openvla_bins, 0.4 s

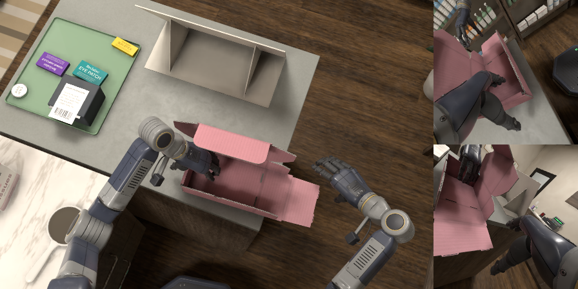R 311 109 1198, -24 -1 97, -54 -83 -14, 96, tips 15 -12 123, 21 106 124, 4 107 126, -13 107 122, -28 105 102. L -66 78 1209, -14 30 94, -97 -24 -7, 96, tips 15 12 123, 21 -104 125, 4 -106 125, -12 -106 122, -28 -105 102. Base. Camera 2096, 0 -34 -94

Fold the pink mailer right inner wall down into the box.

128 128 128 128 128 128 255 128 128 128 128 128 128 128 128 128 128 128 128 128 128 128 131 129 131 127 131 123 255 128 128 128 128 128 128 128 128 128 128 128 128 128 128 128 128 128 128
